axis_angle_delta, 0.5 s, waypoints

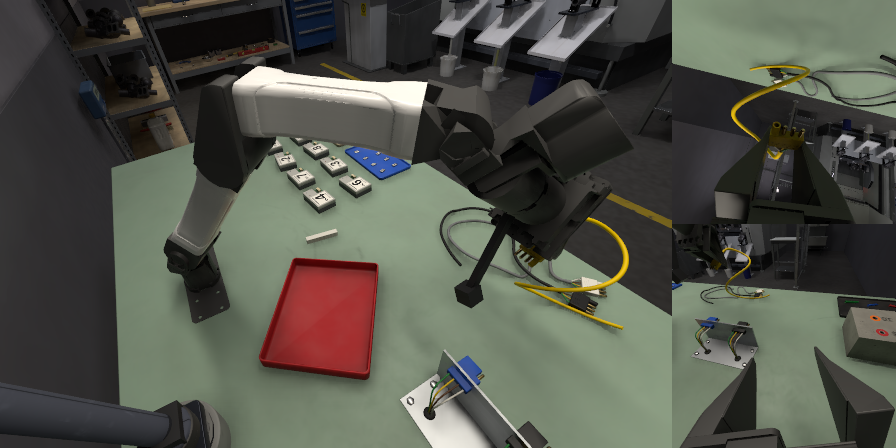R 259 -338 127, 88 29 -37, 37 -92 15, 75. L 519 -47 154, 77 -8 -63, 4 100 -9, 32. Camera 161 -204 491, 28 69 -67, 89 -44 -9

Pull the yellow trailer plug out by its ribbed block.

right position: 0.0 0.0 0.0
left position: -7.5 6.4 4.2; rotation: 0.23 0.14 -0.96 30.1; gripper: 2.2
